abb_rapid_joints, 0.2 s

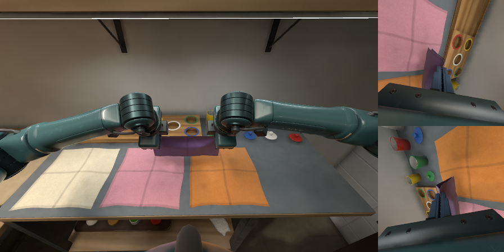R joints 86 35 -84 119 -125 92 172, 481 -96 153, 56 -1 -83, -83 -1 -56, 2. L joints 75 34 -72 120 -131 99 167, 482 102 153, 57 1 -82, 82 0 57, 2. Torso joints 400. Base. Head 0 38. Camera 116 -2 481, 79 0 -62, 0 -100 0
T_ROB_R: MoveAbsJ [86.0,34.7,-83.7,119.4,-124.9,91.6,172.1], vmax, fine, tool0;
T_ROB_R: g_MoveTo 1.9;
T_ROB_L: MoveAbsJ [74.9,34.3,-71.9,120.4,-131.4,98.6,166.6], vmax, fine, tool0;
T_ROB_L: g_MoveTo 1.9;
Set_torso [400.5];
Set_base [0.0,0.0,0.0];
Set_head [-0.1,37.9];

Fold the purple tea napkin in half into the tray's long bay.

T_ROB_R: MoveAbsJ [86.0,34.8,-83.7,119.4,-125.0,91.5,172.1], vmax, fine, tool0;
T_ROB_R: g_MoveTo 0.0;
T_ROB_L: MoveAbsJ [74.9,34.2,-72.0,120.2,-131.4,98.6,166.6], vmax, fine, tool0;
T_ROB_L: g_MoveTo 0.0;
Set_base [-10.2,19.0,0.0];
